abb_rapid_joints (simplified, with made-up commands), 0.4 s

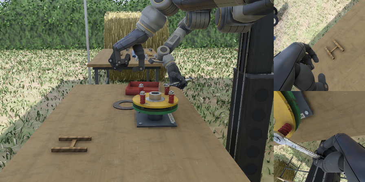R joints 91 81 -137 121 116 -57 72, 157 -123 142, -45 89 -1, 1 0 -100, 0, tips 15 43 125, 24 48 122, 5 48 120, -9 38 59, -21 38 55. L joints 84 102 -87 122 82 -54 35, 428 268 273, 0 0 -100, -99 17 0, 17, tips 17 -24 107, 17 -70 108, 6 -43 74, -10 -40 66, -22 -39 60. Torso joints 642. Base. Camera 421 985 424, -3 -96 -28, -100 3 -1
T_ROB_R: MoveAbsJ [91.1,80.7,-136.9,121.4,115.8,-57.2,72.0], v10, fine, tool0;
T_ROB_R: g_MoveTo 0.0;
T_ROB_R: Set_thumb [14.9,43.5,124.6];
T_ROB_R: Set_index [23.7,47.8,122.1];
T_ROB_R: Set_middle [4.8,48.5,119.9];
T_ROB_R: Set_ring [-9.0,37.8,59.2];
T_ROB_R: Set_little [-20.9,37.8,54.8];
T_ROB_L: MoveAbsJ [84.2,102.4,-86.8,121.8,82.1,-54.1,34.9], v10, fine, tool0;
T_ROB_L: g_MoveTo 17.3;
T_ROB_L: Set_thumb [17.3,-24.2,106.7];
T_ROB_L: Set_index [17.2,-69.9,108.1];
T_ROB_L: Set_middle [6.4,-43.2,73.9];
T_ROB_L: Set_ring [-10.1,-40.3,65.6];
T_ROB_L: Set_little [-21.6,-38.8,59.6];
Set_torso [641.7];
Set_base [0.0,0.0,0.0];

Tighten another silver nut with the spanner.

T_ROB_R: MoveAbsJ [97.3,80.1,-144.4,127.1,110.2,-46.9,77.8], v80, fine, tool0;
T_ROB_R: g_MoveTo 0.3;
T_ROB_R: Set_thumb [20.0,65.5,115.5];
T_ROB_R: Set_index [20.3,38.6,117.2];
T_ROB_R: Set_middle [4.9,48.3,120.0];
T_ROB_R: Set_ring [-11.5,36.0,59.3];
T_ROB_R: Set_little [-20.5,37.8,54.7];
T_ROB_L: MoveAbsJ [84.4,102.1,-87.0,121.5,82.3,-53.9,34.2], v10, fine, tool0;
T_ROB_L: g_MoveTo 17.5;
T_ROB_L: Set_thumb [17.4,-24.3,106.7];
T_ROB_L: Set_index [17.2,-69.9,108.0];
T_ROB_L: Set_middle [6.4,-43.2,74.1];
T_ROB_L: Set_little [-20.7,-39.1,60.1];
Set_base [-0.2,0.1,0.0];
